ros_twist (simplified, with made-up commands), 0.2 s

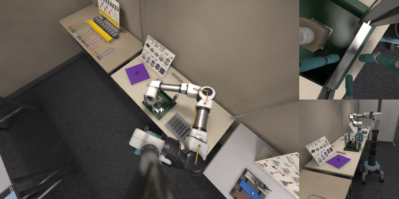R 329 128 991, 1 -4 -100, -92 39 -3, 43, tips 0 -28 200, 24 14 199, -24 14 199. Base. Head 24 69. Camera 28 20 1993, 33 15 -93, 40 -92 0

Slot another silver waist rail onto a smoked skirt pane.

twist: {linear: {x: 0.000, y: -0.003, z: 0.052}, angular: {x: 0.00, y: 0.00, z: 0.00}}
gripper: {position: 0.054}
thumb: {thumb_x: 0.000, thumb_y: -0.033, thumb_z: -0.005}
index: {index_x: 0.029, index_y: 0.017, index_z: 0.000}
middle: {middle_x: -0.030, middle_y: 0.018, middle_z: 0.000}
cmd_vel: {linear: {x: 0.000, y: 0.000}, angular: {z: 0.00}}
head: {pan: 0.00, tilt: 0.00}
